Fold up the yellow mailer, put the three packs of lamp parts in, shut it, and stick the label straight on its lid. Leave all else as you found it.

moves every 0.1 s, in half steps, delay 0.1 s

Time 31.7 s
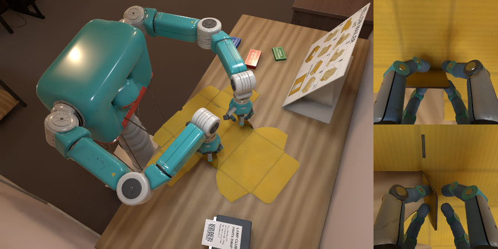C557 R495724359501600501600499504026t500480623i520500623m500520623r479500623e440684313 L527723394499600499400499496029t500520623i520500623m500478623r477500623e502671463

R515498517513500485500t500492500i506500500m500506500r495500500 L481496483487500513500t500506500r494500501
R527498531527500475500t500494500i504500500m500504500r497500500 L469498469473500525500i504500500m500496500r494500500
R527508531533500469500t500495499i506500500m500506500r494500499 L469508469465500531500t500505500i505500500m500494500r493500500
R519518521531500469500t500498500r495500499 L479520479467500529500r498500499
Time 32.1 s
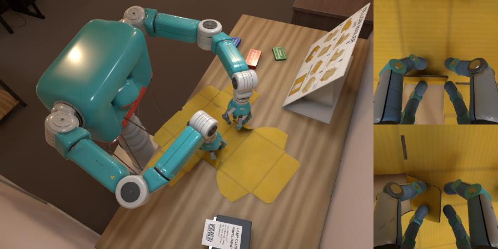C557 R500724364513598515599486503038t500473624i524500623m500525623r474500624e438687312 L522723389486598485401486497039t500526623i525500623m500473623r472500623e502673464

R506524508521500479500r495500499 L492526492479500519500m500496499
R498526496510500492500 L500526502490500508500r502500500
R494522496r499500500 L504520506m500498500
R494516496r501500501 L502514506
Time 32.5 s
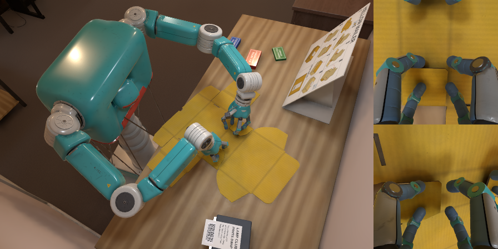C557 R501730365525593527597474500043t500472623i528500623m500529623r469500622e432696308 L521729387475593472404474500045t500529623i528500623m500470622r471500623e502681467

Rt500499500r502500501 L500506504
R496500496t500503500i496500500m500496500r502500501 L502498506t500496500i496500500m500501501
R488466491494492504500t500504500i495500500m500495500r510500500 L511456518504494500500t500490500i490500500m500509501
R477428481490482506500i495500500m500495500 L521410533508488496500t500493500i496500500m500510501
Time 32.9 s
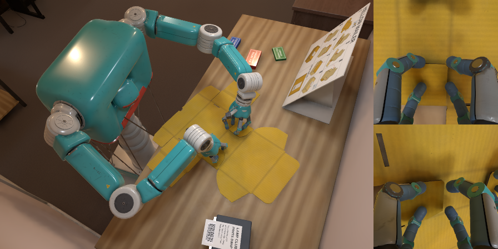C557 R500730365524593527597475501039t500474623i527500623m500527623r472500623e431696307 L522729388475593472403474499042t500527623i527500623m500471622r471500623e502682468

R463408478488478506500t500504500i495500500m500495500r505500500 L524392551508486494500t500495500i495500500m500504500
R451414476488478508500t500504500i495500500m500495500r504500500 L521406571508486496500t500497500i496500500m500505500
R447428466488478508500t500501500i499500500m500499500r501500500 L518434593508484496500t500496499i493500498m500505498r508500498
R446442452488478508500t500506498i490500496m500490496r511500496 L512460608508484496500t500490495i485500493m500515493r517500494
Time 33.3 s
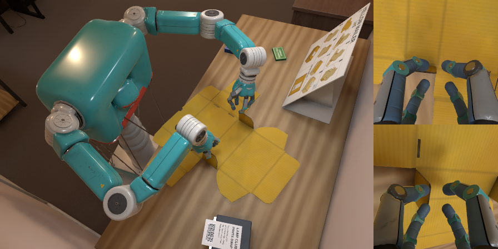C557 R492712359515596522596480519029t500479623i521500623m500522623r480500623e432686304 L527709401481595475403478487027t500519623i520500623m500479623r472500623e506671477

R453460432488478508500t500502500i498500500m500497500r501500500e466462463 L509480618508486496500t500500501i499500500m500501500r505500500
R465480423490480506500t500505498i491500497m500492497r507500497e458454460 L507492622508486496500t500503502r501500502
R482492449494488504500t500499502i502500502m500502502r497500502e471466473 L505498620508486496500r499500503
Rt500499501i502500501 L505498620508486496500
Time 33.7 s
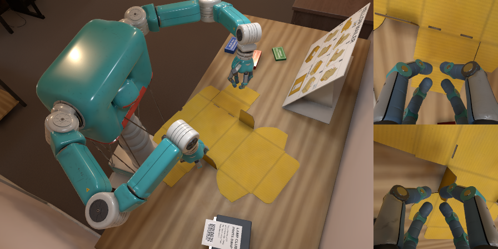C557 R483706344508598516593487534019t500483622i515500621m500515621r485500621e425677296 L529705427488597479405483475022t500518623i516500622m500483622r479500623e506668500

Rr496500502 L507498620508486496500i502500501
L507496612508488496500
L501496570506492498500
hold
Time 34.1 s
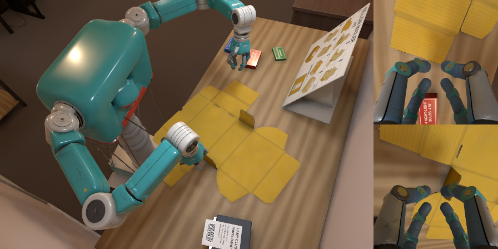C557 R483706344507598516593488535023t500482623i518500623m500518623r482500623e423675294 L531705452493598483407487465024t500519623i518500623m500481623r481500623e499666521

L500498500
hold
B499500500
R498496500 B492500500
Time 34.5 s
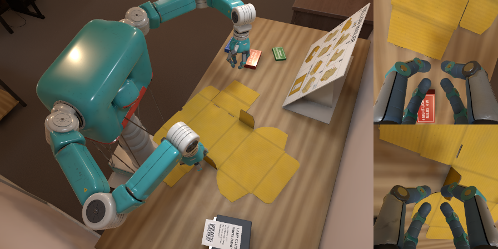C557 R483706344507598516593488535023t500482623i518500623m500519623r482500623e423675294 L531706452493598484407487465024t500519623i519500623m500481623r481500623e498665523

B480500500
L494494502500500498500 B467500500
B456500500
B448500499
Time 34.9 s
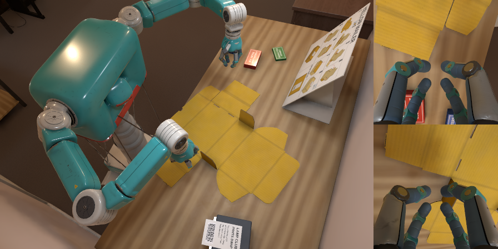C557 R473706347507598516593488535023t500482623i518500623m500519623r482500623e415675297 L521706456493598484407488465024t500519623i519500623m500481623r481500623e490665526

B442500499
B441500499
B444500499
B450500499
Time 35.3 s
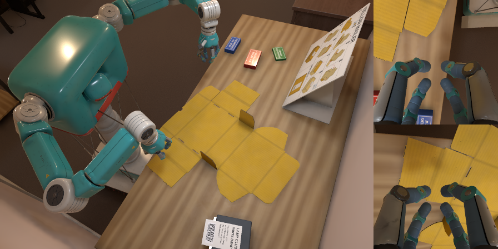C557 R450705356507598516593488535023t500482623i518500623m500519623r482500623e393675306 L497705465493598484407488465024t500519623i519500623m500481623r481500623e468665534

B460500499
B472500499
B486500499
B496500503
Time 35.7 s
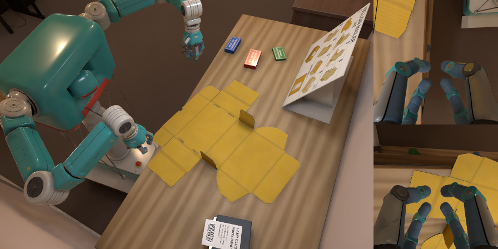C557 R435705362507598516593488535023t500482623i518500623m500519623r482500623e377675312 L483705470493599484407488465024t500519623i519500623m500481623r481500623e452665541

B499500511
B500500524
R496494504500498500500 L494494504 B501501536
L496498504 B501502545
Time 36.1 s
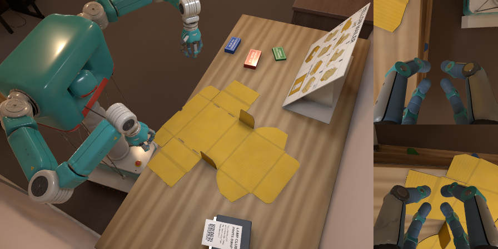C557 R438705365506598516591488539023t500482623i518500623m500519623r482500623e379675313 L481705476494599484409488461024t500519623i519500623m500481623r481500623e448665544

L500500502 B501503553
B501505560
R500498502 B501507565
L500498502 B500509569
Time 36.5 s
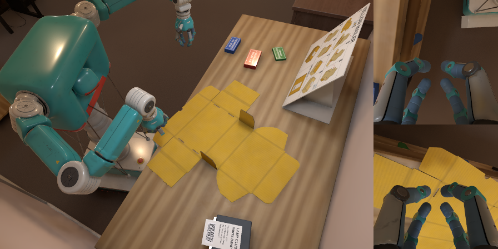C557 R451705381503598517583488554023t500482623i518500623m500519623r482500623e400675319 L474705497497599483417488446024t500519623i519500623m500481623r481500623e431665557

B500512573
B501514577
R500498502 B502517578
B503520576
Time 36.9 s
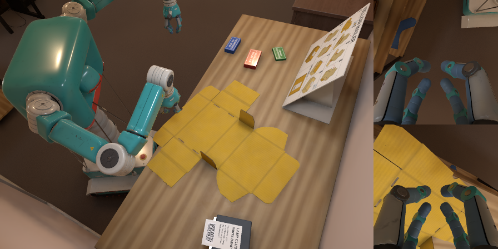C557 R462705404499598517569488572023t500482623i518500623m500519623r482500623e426675332 L459705523501598483431488429024t500519623i519500623m500481623r481500623e404665572

B503523570
B503526563
B503528558
B503531553
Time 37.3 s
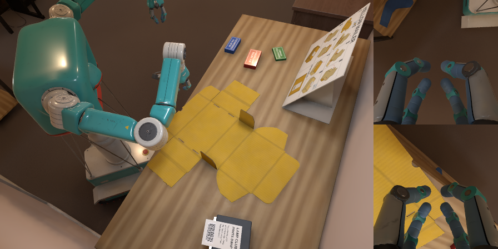C557 R470706431495598517550488586023t500482623i518500623m500519623r482500623e451675353 L439705545505598483450488415024t500519623i519500623m500481623r481500623e373665580

B502533545
B502535534
B501537527
B501539518
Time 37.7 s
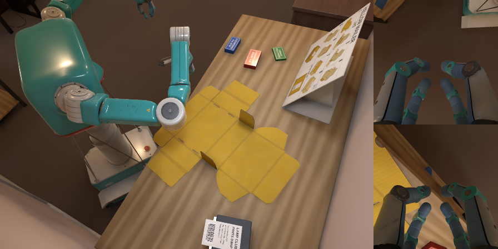C557 R472706449492598516536488592023t500482623i518500623m500519623r482500623e467675371 L424705558507599484463488408024t500519623i519500623m500481623r481500623e352665582

R498496496 L502498498 B500540511
B501541502
B508541497
L498496500 B521541492
